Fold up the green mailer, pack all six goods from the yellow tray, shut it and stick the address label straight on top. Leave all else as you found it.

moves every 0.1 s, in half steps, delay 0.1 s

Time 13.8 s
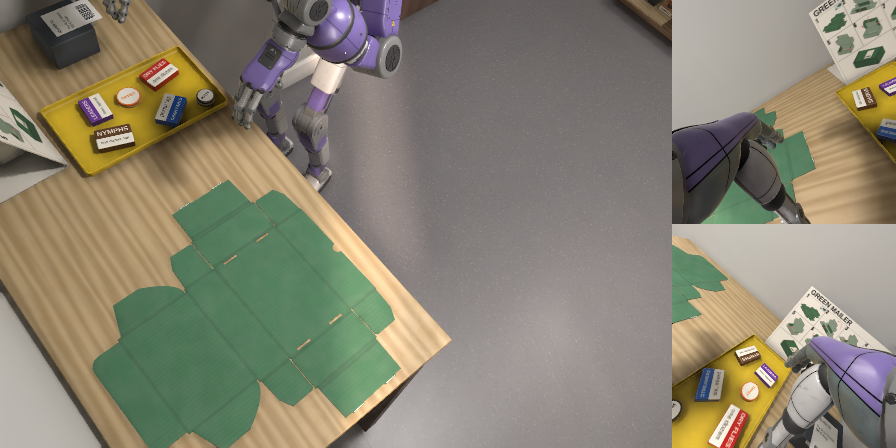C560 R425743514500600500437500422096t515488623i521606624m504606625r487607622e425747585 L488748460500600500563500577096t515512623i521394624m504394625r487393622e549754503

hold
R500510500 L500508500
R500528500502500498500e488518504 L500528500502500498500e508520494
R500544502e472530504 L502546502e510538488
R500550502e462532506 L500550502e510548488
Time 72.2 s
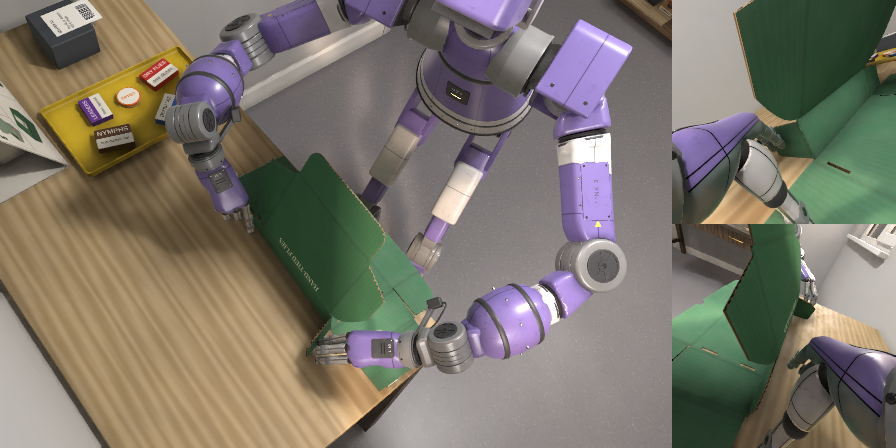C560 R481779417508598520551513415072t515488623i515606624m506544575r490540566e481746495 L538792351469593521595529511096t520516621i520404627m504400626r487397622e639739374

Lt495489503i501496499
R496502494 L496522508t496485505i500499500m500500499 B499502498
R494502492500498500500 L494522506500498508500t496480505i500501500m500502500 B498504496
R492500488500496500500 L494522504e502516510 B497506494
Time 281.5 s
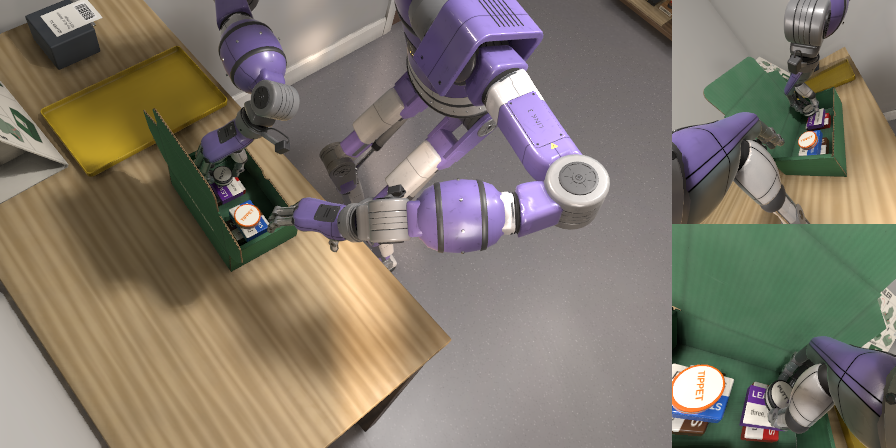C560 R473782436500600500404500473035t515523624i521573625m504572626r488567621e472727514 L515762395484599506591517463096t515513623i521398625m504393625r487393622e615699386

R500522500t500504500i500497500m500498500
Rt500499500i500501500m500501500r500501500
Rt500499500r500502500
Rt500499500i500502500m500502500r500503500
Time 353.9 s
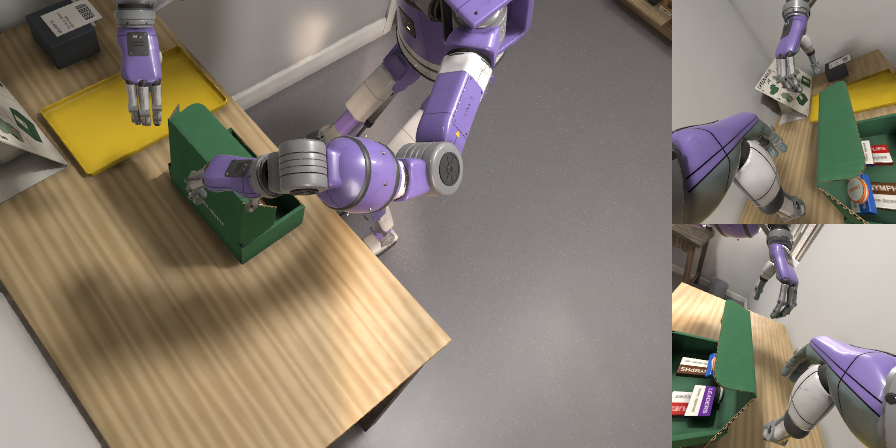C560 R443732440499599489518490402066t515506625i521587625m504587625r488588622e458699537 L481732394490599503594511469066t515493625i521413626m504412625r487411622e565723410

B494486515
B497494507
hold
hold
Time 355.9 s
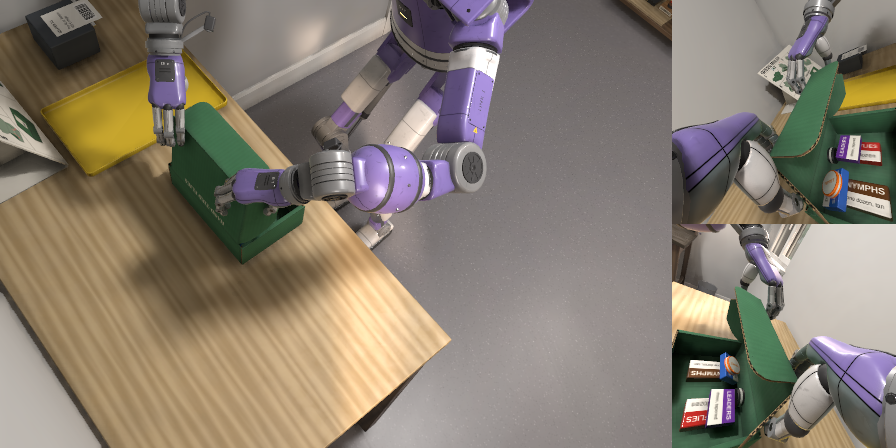C560 R452751442504599483505483402057t514512625i521582625m504584625r488586622e454708547 L488751402483598506598517487056t515488624i521417625m504416625r487414622e580737419

R522510500490520494500t501497500i500502500m501500500 L504510520506486508500t501504500i500499500m500499501
R524514502488512496500t501499500i501500500r500497500 L506514524506488510500r500502500
R528520508484508498500i500501500m500499500r500498500 L512520526504492514500t501495500i500503500m500501500r500506500
R528522512480506498500 L516522524504494520500t501487499i500507500m500503499
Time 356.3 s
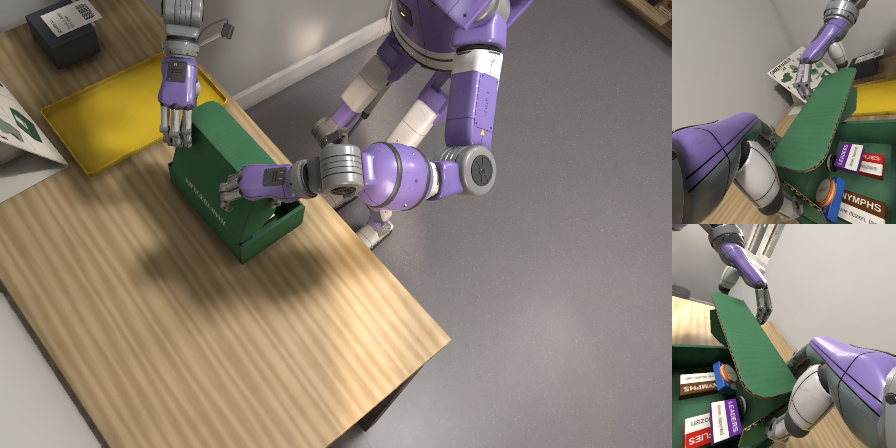C560 R457753442505597475491475404059t514509625i521583625m505584625r488584622e453709551 L489753406476597508597525497062t514493624i521416625m504416626r488416622e587741421

R518514510486502498500 L512516516t502479498i500510499m500505499
L504506506502500506500t501500500i500499500m500501500r500497500
R500500498t502502499 L498500500t501506500i500496500m500499500
Lt501510501i500494501
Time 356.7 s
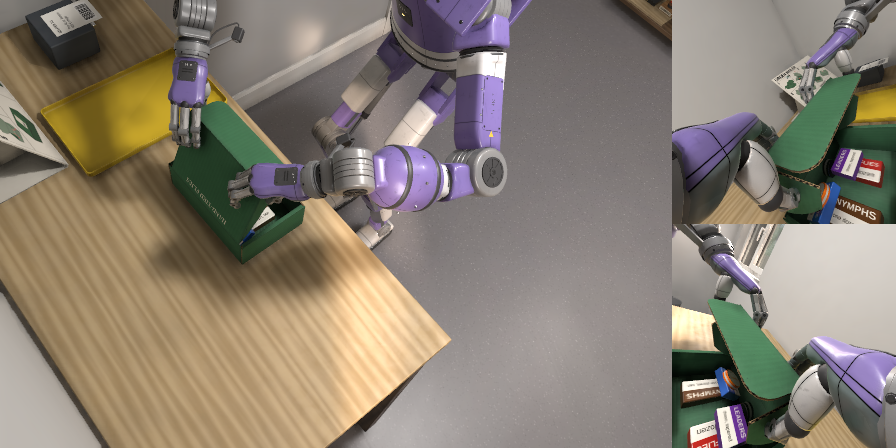C560 R460755443505594467489468406059t514509625i521583625m504583625r488583622e453713556 L490755409468594509594533499049t515484624i521420625m504419625r488419622e594745424

Lt501506500i500498500
Rt502503500 Lt502504500
Lt502501500
hold
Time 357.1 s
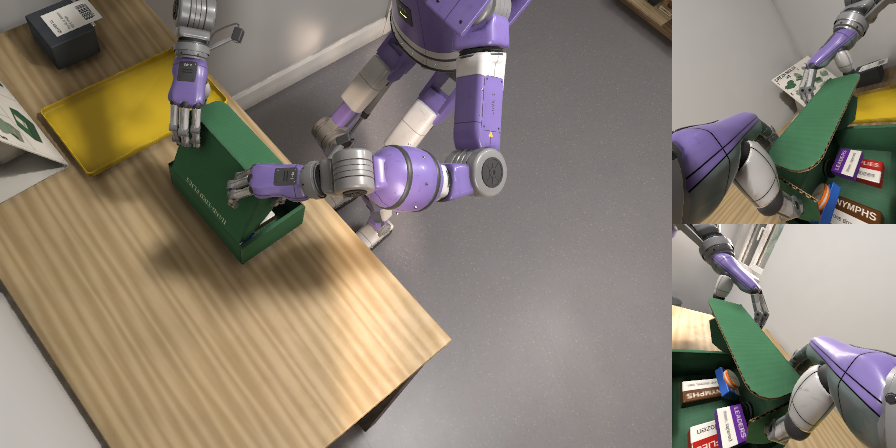C560 R460755443505594467490468406058t515510624i521583625m504583625r488583622e453713556 L490755409468594509595533499060t514493624i521417625m504418625r487417622e594745424

Lt502499500
Lt502498500
R502500502t502502501 Lt502497500
R510510510490498502500 L510512508500504508500
R520524520480492502500t502501501i500501500m500501500r500501500 L524524518500508520500i500499500m500499500r500499500
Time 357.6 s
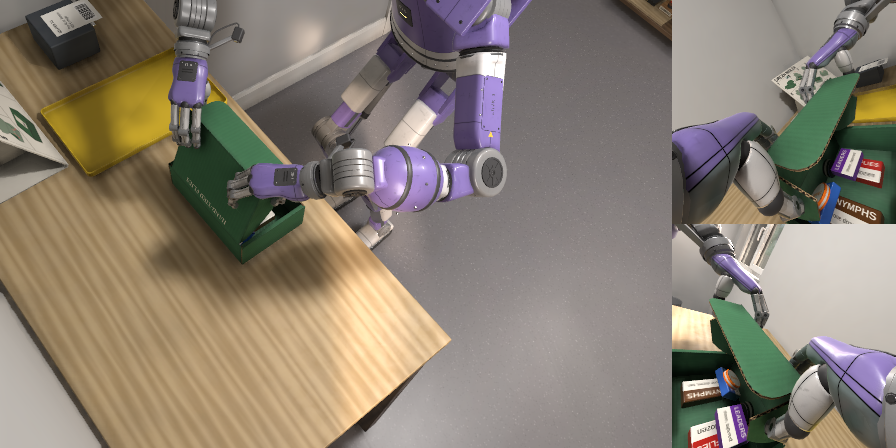C560 R461755443505594466490467406057t515511624i521583625m504583625r488583622e453713556 L490756409467594509594533498060t515492624i521417625m504418625r487417622e594745424

R524534526476486502500 L530532520500512524500t501497500
R522536526476482504500t501500500 L528534518500518524500m500498500r500499500
R518536522478482504500m500501500 L524536514500520522500
R516536518482482502500i500499500m500499500r500499500 L520536512500518518500m500501500r500501500
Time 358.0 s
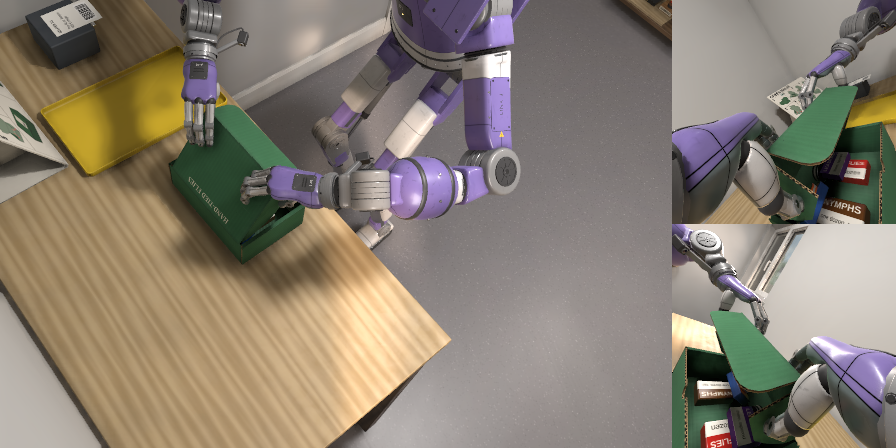C560 R465762448507587451501451413058t516511625i521584625m504583625r488584622e454720565 L496762413452587513586549488059t515490624i521416625m504416625r487416622e603751429

R516530514492480504500t500504500i500498500r500494500 L516530512498518508500t500495500i500503500r500506500
R514524512504482506500t500506500i500496500m500498500r500495500 L514524512494518496500t500493500i500504500r500505500
R508512510516492504500t500503500i500499500m500499500r500499500 L512512510494508486500t500497500i500501500m500499500r500501500
R506500508526504498500t500498500i500501500m500501500r500505500 L510500506496496476500t501502500i500499500m500498500r500495500
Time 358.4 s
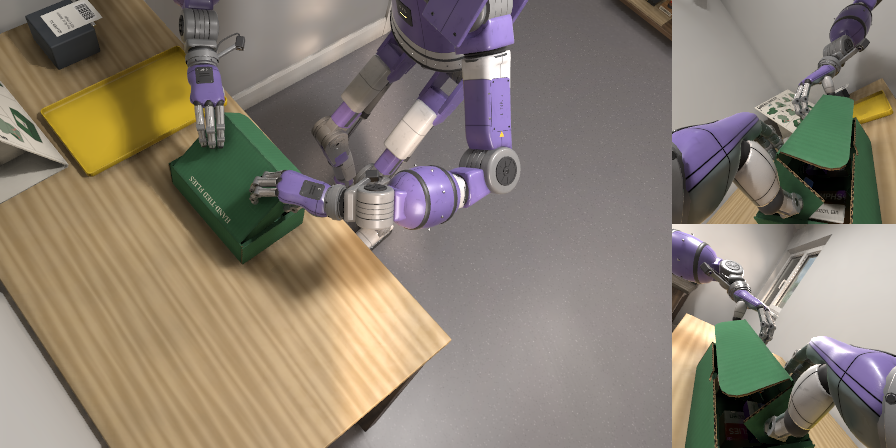C560 R468768451511586449514448416055t515512625i521582625m504582625r488580622e452711564 L499768416452586517583551476055t515487624i521417625m504417625r488421622e605754433

R508494508528512496500t500496500i500503500m500503500r500506500 L508494506498488472500t501505500i500497500m500497500r500494500
R508492508528514498500t501496500i500503500m500504500r500505500 L508494506500486472500t501505500i500497500m500497500r500495500
R504494508528514498500t501497500i500503500m500504500r500504500 L506494506500486472500t500504500i500497500m500497500r500496500
R506492506528514498500m500502500r500502500 L506492504500486472500t500502500i500499500m500499500r500499500
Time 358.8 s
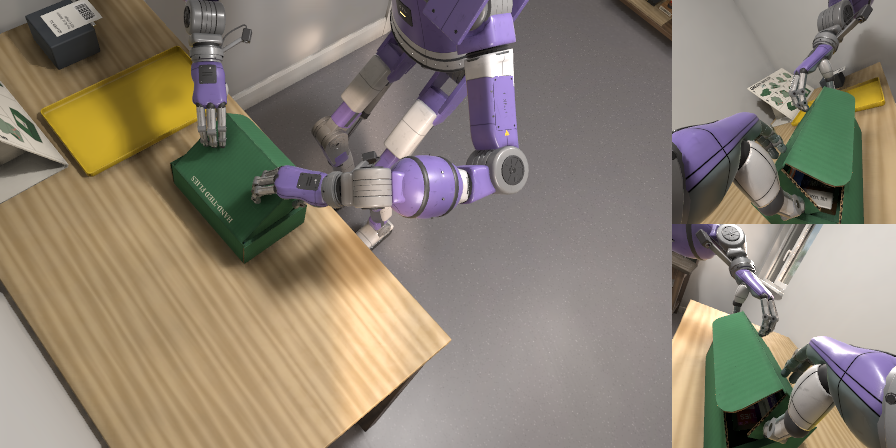C560 R470767454509594467506467406062t515509625i521586625m504585625r488586622e452710563 L502767417469594513593533483063t515492624i521413625m504414625r487414622e607749428

R508494508522516496500t500493500i500507500m500507500r500507500e500484484 L510494506502484478500t500507500i500494500m500494500r500494500
R510494510514520494500t500488500i500513500m500512500r500511500e500494494 L512494508502482486500t500511500i501489500m500489500r500489500
R512496510510522494500i501514499r500510500e500502500 L514494510504480490500t500511500i501488500r500489500
R512496512508522494500t499497500i501503500m500502500r500502500 L514496510504478490500t500501500i501499500m500499500r500499500
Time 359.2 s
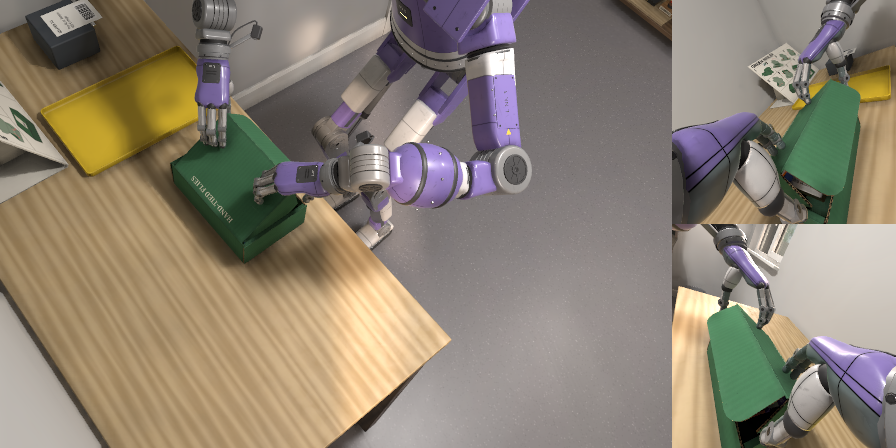C560 R472766456509598480491481402082t516499625i521597626m504595626r488595622e452707560 L504766419481598511598519496081t515501624i521403625m504406625r487406622e606745426

R514496514506524494500t499496500i500501500m500504500r500504500 L514498510506474492500t500502500i500499500m500498500r500498500
R514500514504526494500t500494499i500503500m500506500r500507500 L516500514506474496500t500506499i500496499m500493500r500493500
R512500510502520496500 L514498512504482498500
L506500504502492500500i500497499m500494500e510494498
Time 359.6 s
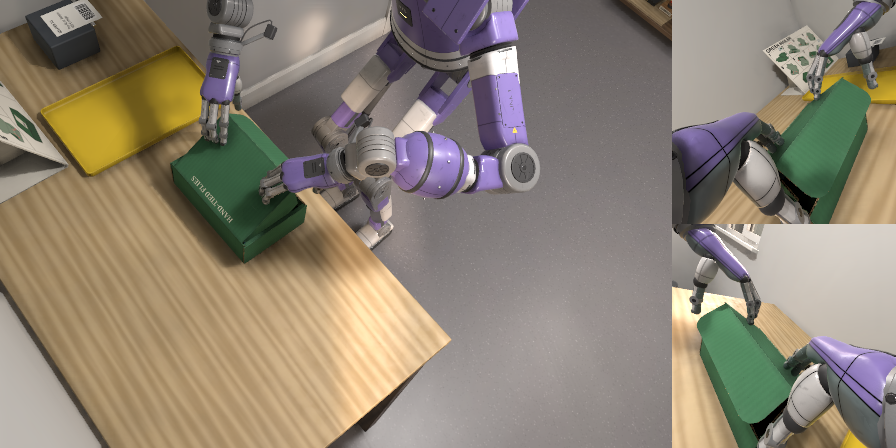C560 R475766459510598482473485405095t515493624i521603625m504601626r488602622e452709561 L508766421483598512598515515093t515506624i521397624m504400625r487399622e610744426

Lt500502500i500499500
Rt500499500 Li500501501
hold
Ri500499500
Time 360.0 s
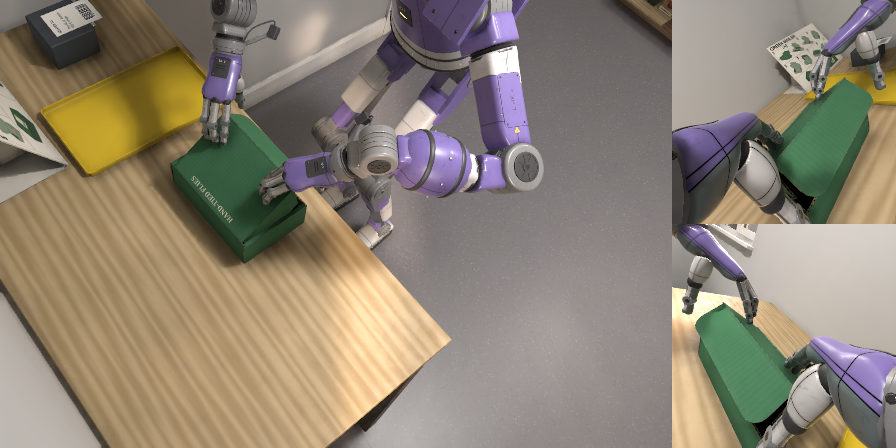C560 R475766459510598482471486405096t515490624i521604625m504603626r488604622e452710562 L508766422483598512597515517096t515510624i521395624m504396625r487396622e611743426

R502500498502504498500t500502501i500497501r500497500 L498500504502496498500t500496501i500503501m500501500r500504500
R512498492506518494500t500507502i500496501m500499500r500494500 L496500512506484492500t500492502i500505502m500502501r500506500
R518500488508526490500t500508502i500496501m500498500 L494500516508474490500t500490502i500506502m500503501
R514502486506524492500t500508502i500496501m500497500 L490500514506474492500
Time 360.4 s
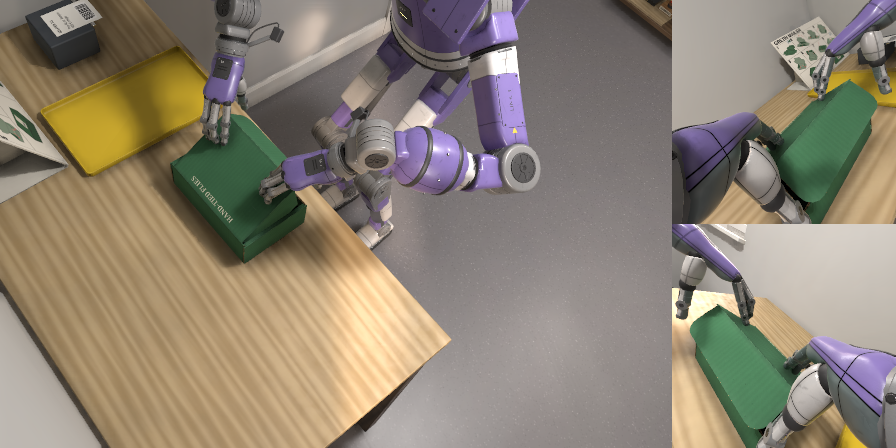C560 R477765458512598484462489408093t515494625i521601626m504603626r488600622e452711560 L508765423485598514596511526092t515505625i521398625m504397625r487401622e610743426

R508502488502522494500r500498500e504502472 L488502512504478496500
R508502488502522496500t500504501i500497501m500498500r500499500 L488502510504478498500
R504504488498516500500t500501500i500499500r500498500 L488506506502484502500t500499500
R496510488486504508500i500499500 L488512500496496516500i500501500
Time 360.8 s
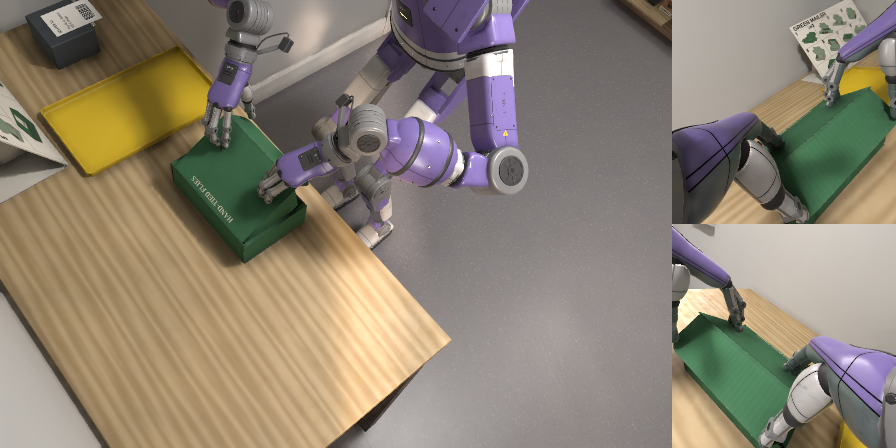C560 R479766455513598484447493415083t516501626i521598626m504600626r488597622e453712553 L505766425485598515590507542084t515499626i521401626m504399626r487402622e605747426

R494514490476496514500 L490514496490506524500t500499500r500501500
R494514494478492512500t499501500i500499500m500499500 L492512494488508522500i500501500m500501499
R492510494482490510500 L494510492492508518500t500498500r500501500
R492508494486490508500t499502500i500499500m500498500r500499500 L494508492494510516500i500501500m500501500r500501500
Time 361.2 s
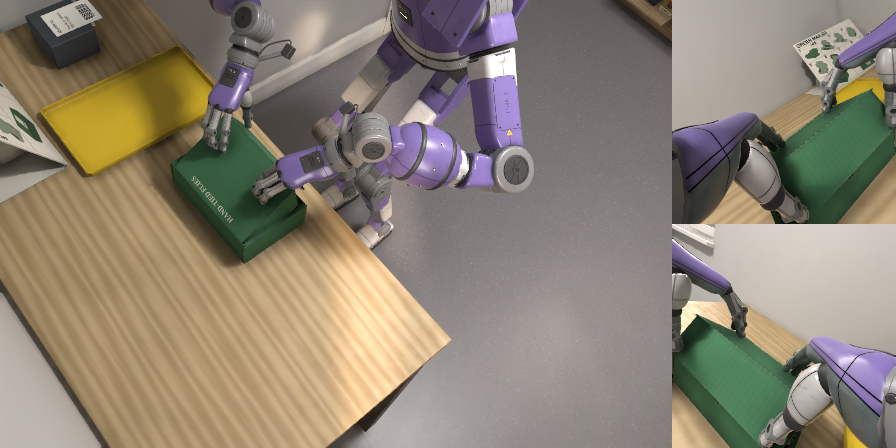C560 R477768453506595470451477416083t516500626i521597626m504599626r488596622e454718556 L502768424471595509589523539083t515499626i521402626m504400626r487403622e610749430

R494506496488492508500t500501500m500499500 L496506494494510514500t500498500i500502500m500501500r500502500
R494506498488492506500 L496504496496510514500t499498500m500502500
R494504498490492506500t500501500r500499500 L496504496496508510500
Rm500499500 L498504496t499498500i500501500r500501500
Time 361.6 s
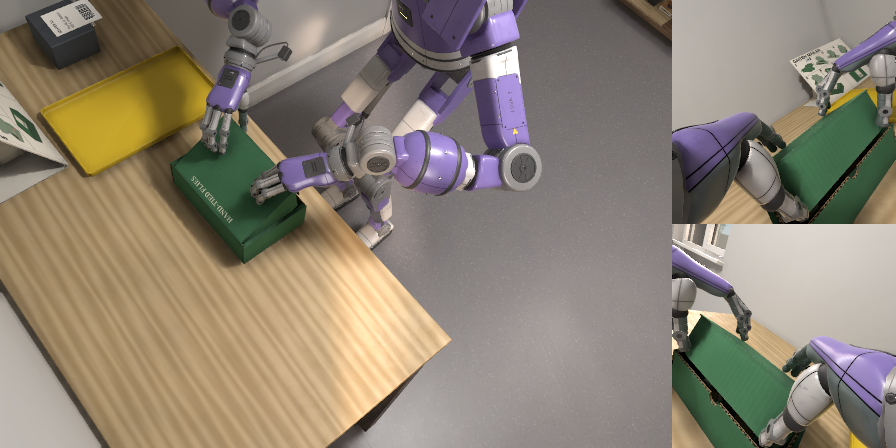C560 R476769452503592461458466416081t516501626i521596626m504598626r488595622e454722559 L501769423462592508589534531079t516497626i521404627m504401625r487405622e614749431

R498500500498498500500i500499500 Lt499498500m500501500r500501500
R500500500 Lm500501500r500501500
Lt499498500i500501500m500501500r500501500
Rt499502500r500499500 Lm500501500r500501500
Rt499503500i500499500m500499500 Lm500501500r500501500
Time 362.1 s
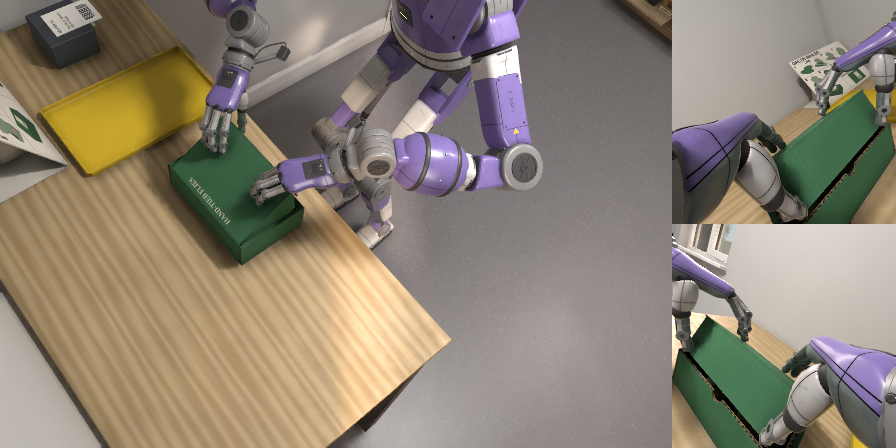C560 R476769452503592460460465415079t516502626i521595626m504597626r488595622e454722561 L501769423461592508589535530077t516496626i521406627m504403625r487406622e614749431

Rt499501500i500499500 Lm500501500r500501500
R500500498 Lt500498500i500501500r500501500
Rt500501500r500499500 Lm500501500
Lr500501500
hold
Li500502500m500501500
hold
Lt499498500r500501500
Lt499497500
hold
Lt500497500
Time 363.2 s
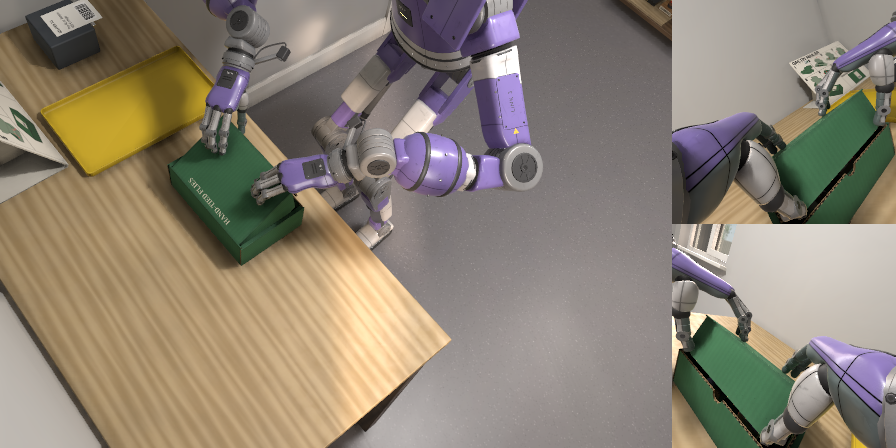C560 R476769451504592460460465415077t515503626i521594626m504596625r488593622e454722560 L501769423461592508589535530074t515495625i521406626m504405625r488408622e614749431

Li500502500m500501500
Rm500499500 Lr500501500
Li500503500
Lm500501500
Lt500497500r500501500
hold
Li500503500m500501500
Rt500502500i500499500 Lr500501500
Rt500503500m500499500
Rt500502500 Lt500496499i500503500m500501500r500501500
Rr499499500
Rr499498500 Li500504500m500502500r500502500
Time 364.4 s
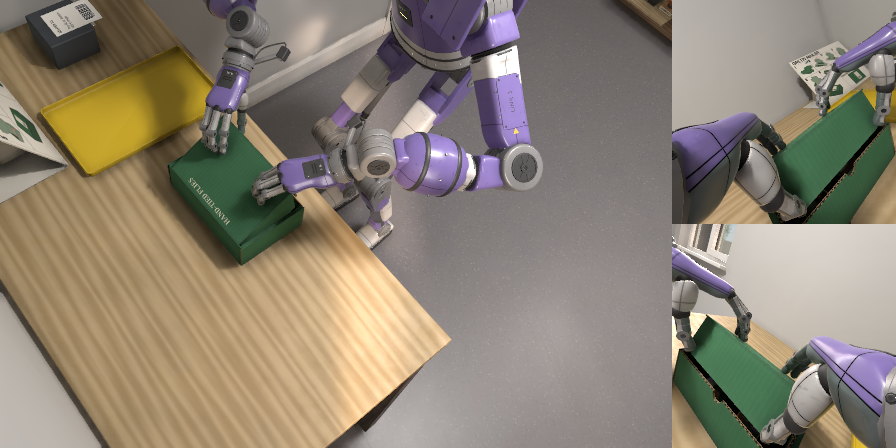C560 R476769451504592460460465415075t516504626i521593626m504595625r488593622e454722560 L501769423461592508589535530071t516493625i521407625m504407625r488410622e614749431

Lt499495500i500506500m500503500r500503500
Rr500499500 Li500507500m500504500r500504500
Lt499494500
Rt500502500i500499500m500499500 Lt499494500i500506501m500503500r500503500
Rt500503500i500498500 Lt499494500i500506501m500503500
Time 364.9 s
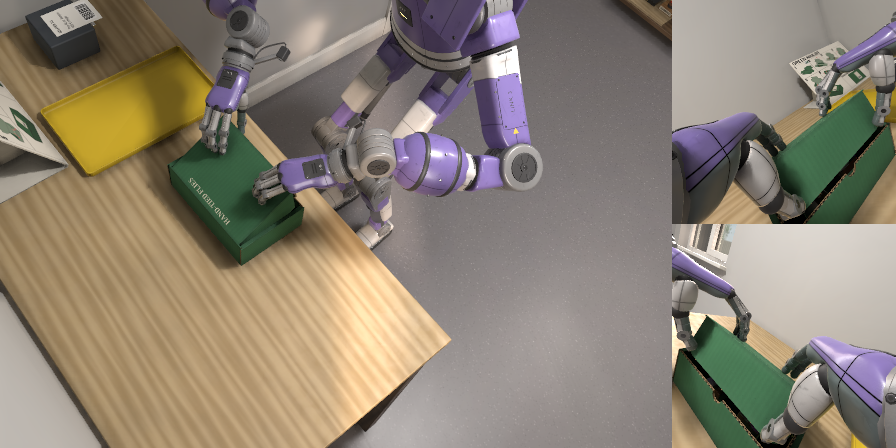C560 R476769451503592460460465415074t516505626i521593626m504595625r487592622e454722560 L501769423461592508589535530067t516491625i521410625m504410625r488414622e614749431

Rt499493499i500504499 Lm500503500r500502500
Rt499497499i500499499m500494500r500496500 Li500506500
Rt500503499i500493499m500489500
Rt500507499i500490500m500489500r500496500 Lt499495500
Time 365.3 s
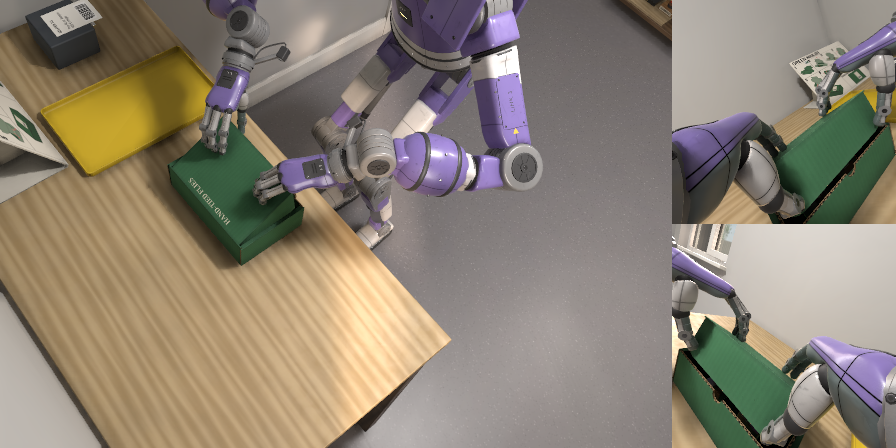C560 R476769451503592460460465415077t515502625i521594626m504593626r487591622e454722560 L501769423461592508589535530063t516490625i521411626m504411625r488416622e614749431

Rt500508499i500496500m500495500r500495500 Lt499494500m500502500r500501500
Rt500502500i500496500m500501500r500495500 Li500505500r500502500
Rt500504500m500498500r500494500 Li500505500m500503500
Rt500504500m500496499r500495500 Li500506500
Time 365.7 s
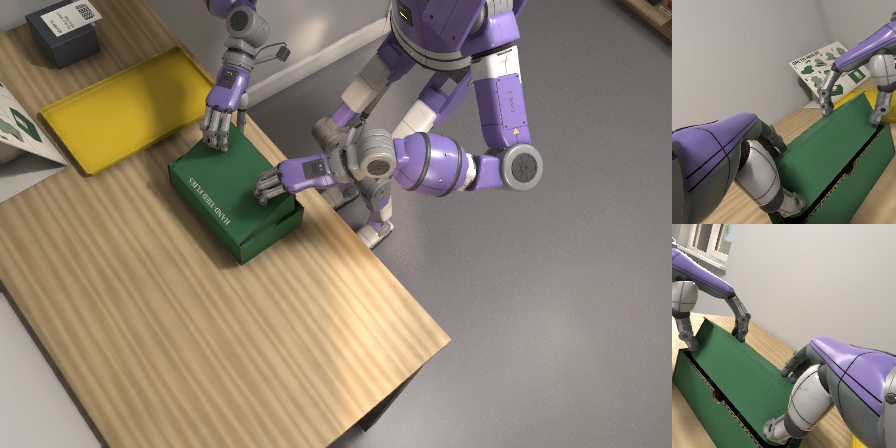C560 R476769451503592460460465415061t515509624i521586626m504585626r487584622e454722560 L501769423461592508589535530061t516488625i521412626m504412625r488417622e615749431

Rt500506500i500496500r500496500 Lt499495499r500502500
R502502500498500502500t500506500i500496500m500496500r500496500 L500502500500500502500t499494499
R502504500496500502500t500506500i500496500m500496500r500497500 L500504502500502504500i500505500m500503499r500502500
R502508500500500500500i500496500m500496500r500497500 L498506500500500498500t500495500i500506500m500504500r500502500
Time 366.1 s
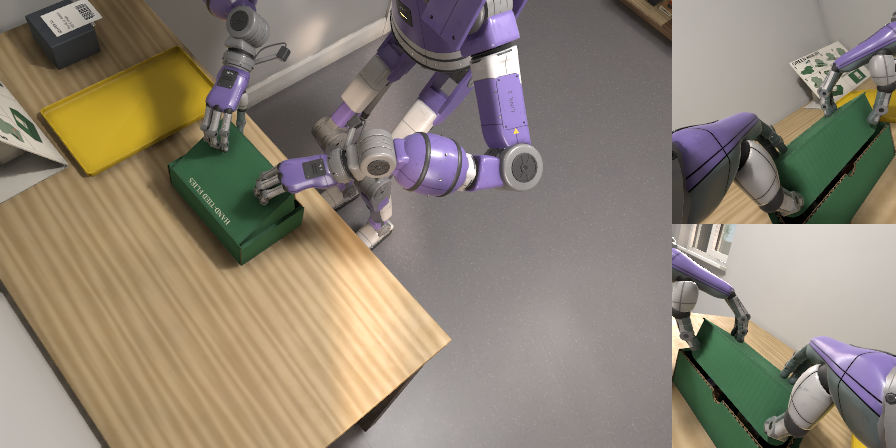C560 R476769451503591460460464416055t515512625i521583626m504582625r487579622e454723560 L501769423461592508589535530057t515486624i521415626m504414625r488418622e615749432

R498508496508502496500t500505499i500495499m500495499r500497500e496484486 L496506498502498490500t500495500r500503500
R498508496512502496500t499505499r500497500 L496508498502498488500t500494500i500505500m500503500
R498510498512502496500i500497500m500496500r500497500 L496510498502498488500r500503500
R500510498514502494500t499503500 L498510500504498486500t500497500i500502500
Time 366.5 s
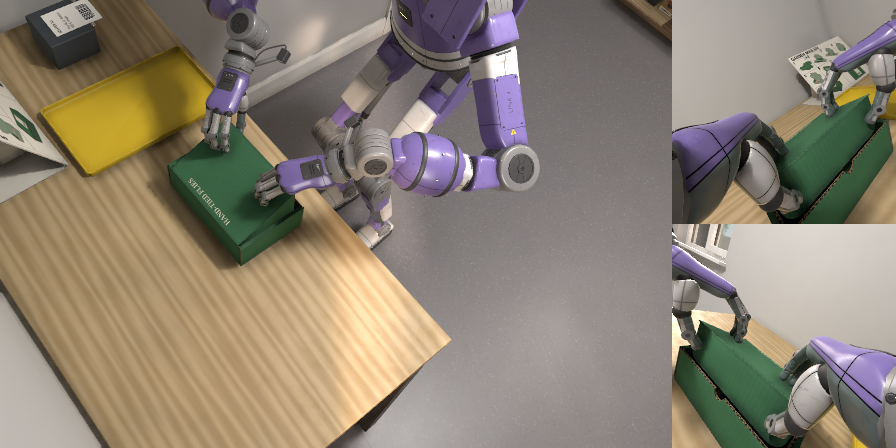C560 R476771451504593463459468415049t516515624i521578625m504579625r487575622e454721558 L501771423465593509590531531051t516484625i521419626m504417625r488421622e613750431

R500510498516502494500t499501500i500500501 L500510500506498484500i500501500m500502500r500502500
R502510502516502492500t499500500i500501500 L502510502506498484500t499499499r500501500
R504508504516502492500m500498500 L504508504504498484500
R506506504516502494500i500501500 L504506506504498484500t499499500
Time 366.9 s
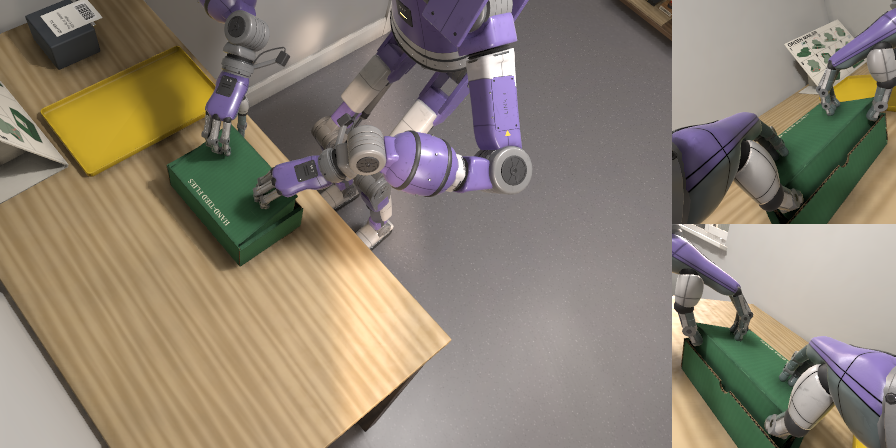C560 R476773452508596473456479413049t516514624i521577626m504578625r487574622e454718555 L501773423475596511592520533051t516485625i521420626m504417625r488422622e609750429

R508506502516500494500m500497500 L504506506504500484500i500499500
R508506502518500492500t500496500i500506500m500506500r500511500 L504506506506500482500t500505500i500496500m500499500r500493500
R504506502518500492500i500505500r500510500 L504506504506500482500t500504500i500498500m500501500r500495500
R502506502512500494500t500495500i500505500m500509500r500509500 L502506504504500488500t500506500i500496500m500498500r500493500
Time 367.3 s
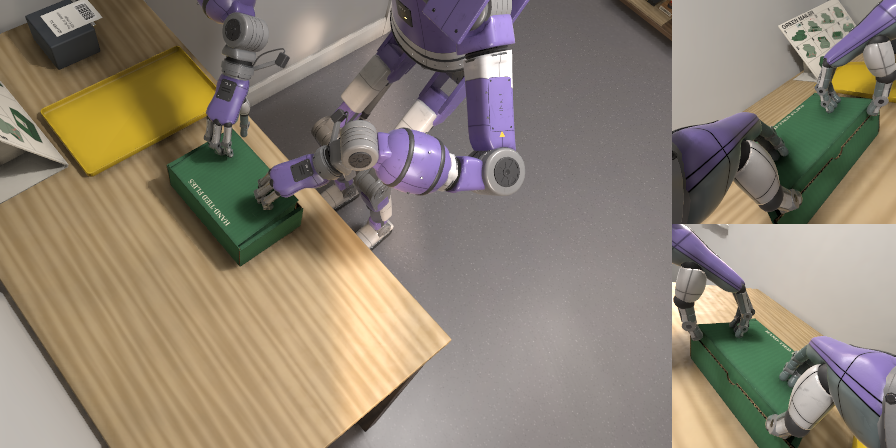C560 R478774453513598485455492411049t515514624i521579626m504578625r487575622e454714551 L502774425487598514594507534051t515484625i521419626m504417625r488422622e604749428

R500502500 L500504502502500494500t500504500i500498500
Lm500498500
Rm500501500
R500500500m500499500 L500500500
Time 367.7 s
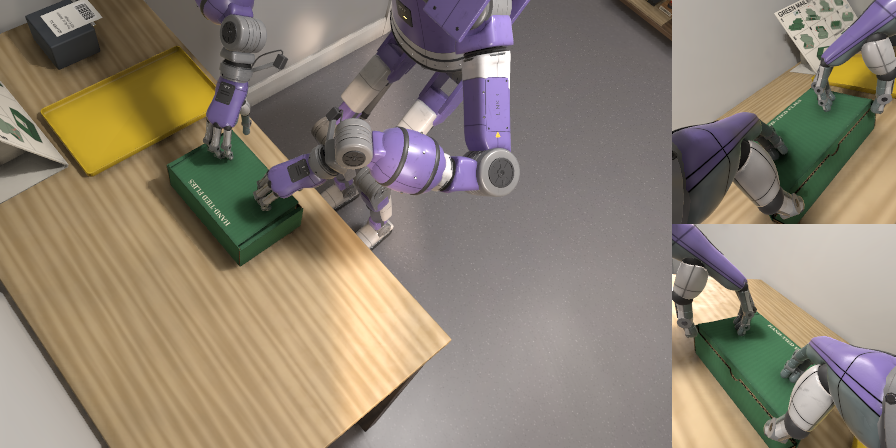C560 R478775453515598490455498411061t515510624i521584626m504586625r487584622e454713549 L503775425492598516594502534060t515491624i521416626m504416625r488415622e602748427

Rm500498500
L498502500m500499501
hold
L500502500
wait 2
R500508502 L500510500
R500516502 L502520500
R500518500 L502522502m499498501
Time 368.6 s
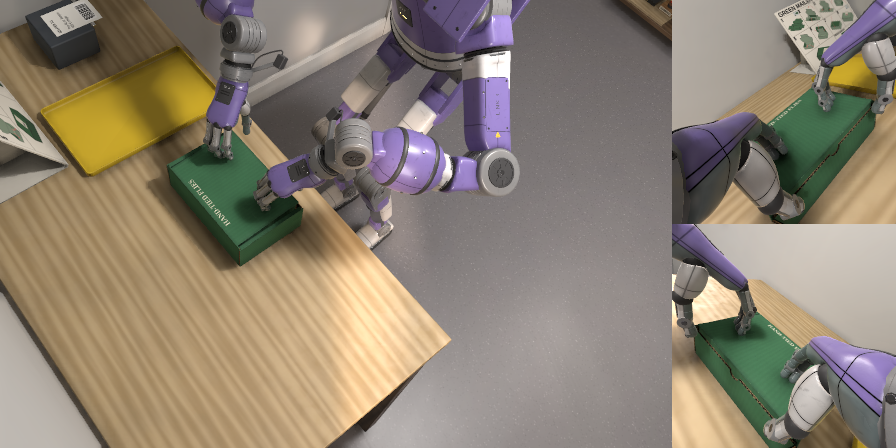C560 R478776453515598490455498411060t515509624i521584626m504585625r487584622e454713549 L503775425492598516594502534060t515491624i521416626m504416625r488415622e602749427

R500514500 L500516500
R500510500 L500510500
hold
hold
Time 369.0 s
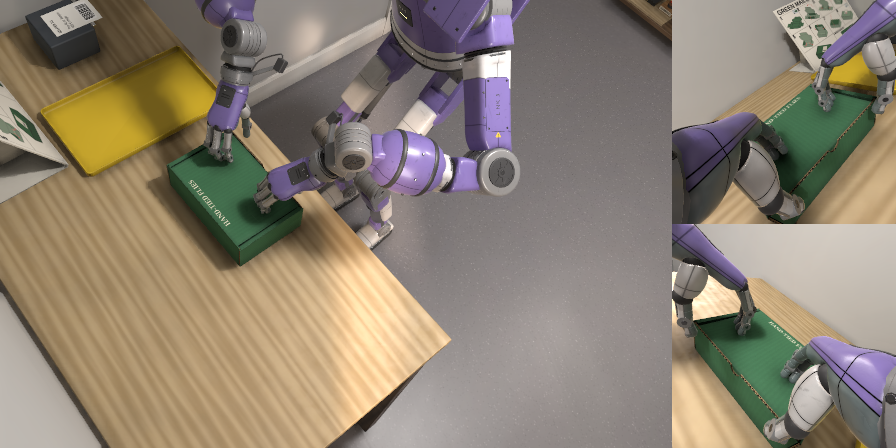C560 R478778453515598490455498411060t515509624i521584626m504585625r487584622e454715549 L503778425492598516594503534060t515491624i521416626m504416625r488415622e603749428

R500506500
Rr500501499
hold
R500502500 L500506500
R500484500 L500488500m500498501
R500462502r500500501 L502466498
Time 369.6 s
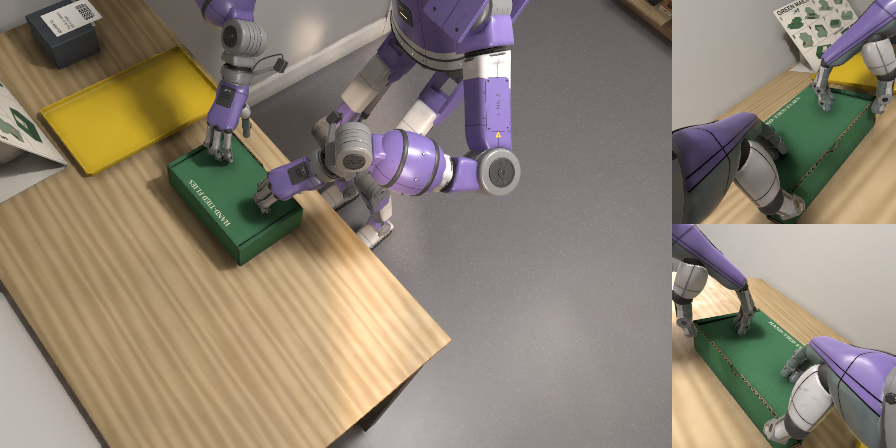C560 R478778454515598490455498411060t515509624i521584626m504585625r487585621e454715549 L503777425492598516594502534060t515491624i521416626m504415626r488415622e603749428

R494446512 L512448492m500500499
R490446522e492462526 L522446488m500501499
R492466518 L516464490
Lm500501500
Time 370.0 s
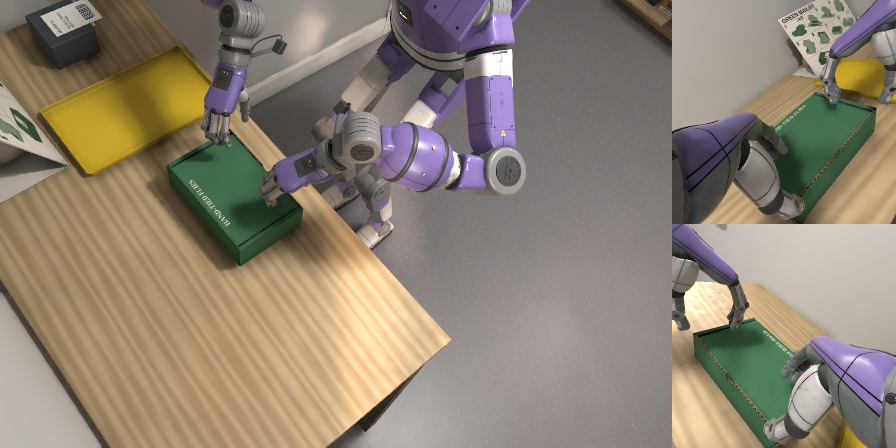C560 R477767456515598490454498411060t515509624i521584626m504584625r487585622e453709552 L506767424492598516594502535060t515491624i521416626m504415625r488415622e603745425

hold
L498500500
hold
hold
R488498514506488510500t500506500i500495500m500494500r500495500
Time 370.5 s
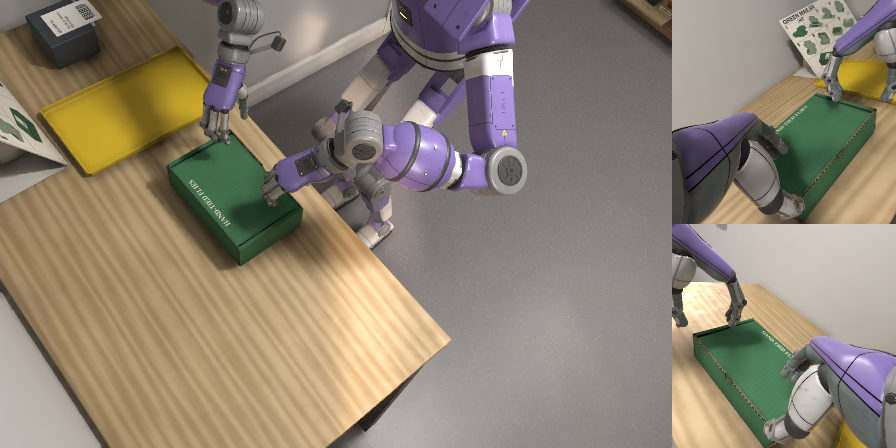C560 R477767457515598490455498411060t515509624i521584626m504584625r487585622e453708553 L506767423493598516594501534060t515491624i521416626m504416625r488415622e604744425

R478494528512478518500t500512500i500489500m500489500r500489500
R474492534514474520500t500512500i500488500m500488500r500488500
R472494534516472522500t500503500i500498500m500499500r500494500
R472494534516472522500t501514497i500492498m500496499r500495500
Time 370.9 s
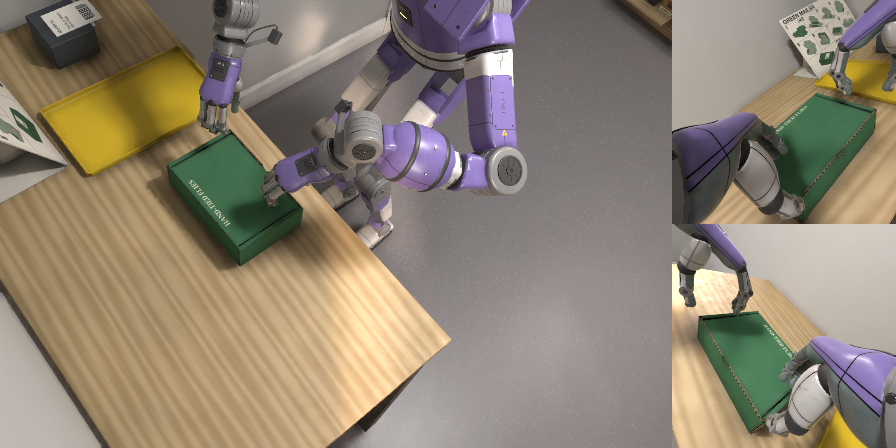C560 R472766462505600498467500406041t515519624i521575626m504575625r487576622e452704556 L506767423492598516594501534060t515491624i521416626m504416625r488415622e604744425

R472494534514474522500t500502500i500497500m500496500e500470516
R474494534514474520500t500502500i500496500m500495500
R474494534514474520500t500504500i500497500m500498500
R474496534514474522500t502520495i500489497m500495498
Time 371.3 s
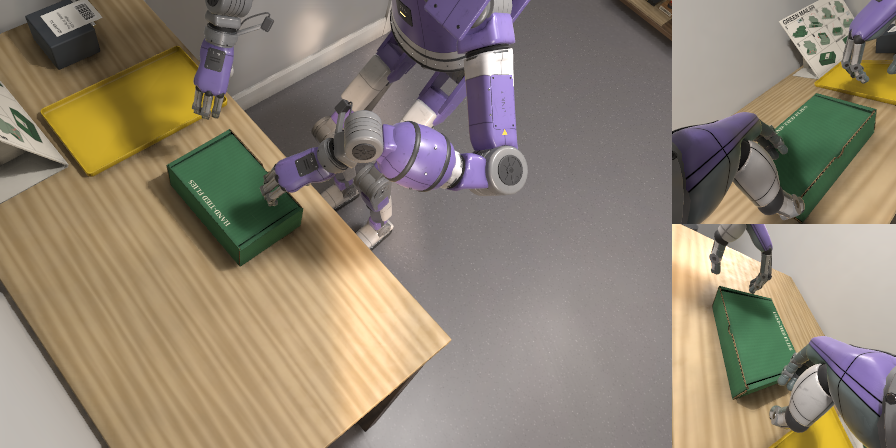C560 R466764470488599508487507401031t515525624i521570625m504571625r487571622e452698560 L506767423492598516594502534060t515491624i521416626m504416625r488415622e604744425

R474496536516474522500t500501500i500498500m500499500
R472494536516472522500t499493502i500504501m500501501
R474494536514472522500t499487503
R474496536514474520500
